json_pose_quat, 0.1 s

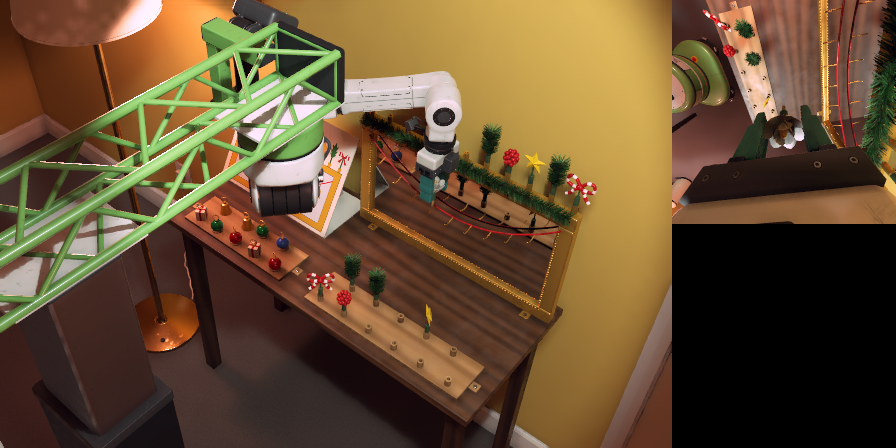R 769 -32 389, -1 0 -100, 100 0 -1, 46. Base. Camera -389 -743 1545, 55 48 -69, 65 -76 0
{"arm": {"position": [0.769, -0.032, 0.389], "rotation": [0.002, -0.709, -0.705, 0.002], "gripper": 0.046}, "base": [0.000, 0.000, 0.000]}

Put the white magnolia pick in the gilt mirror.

{"arm": {"position": [0.814, -0.023, 0.434], "rotation": [0.001, -0.708, -0.706, 0.000], "gripper": 0.038}}
